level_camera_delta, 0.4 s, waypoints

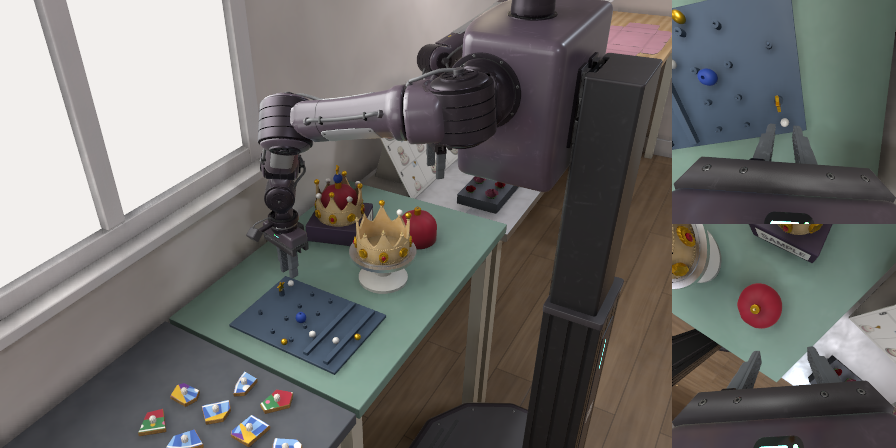R 218 785 1480, 0 100 0, -19 0 98, 66. L -158 907 1230, 0 100 -1, -66 1 75, 24. Base. Camera 966, -3 54 84, 100 5 0

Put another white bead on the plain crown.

R501500500 L501537502501501500500 B500500500
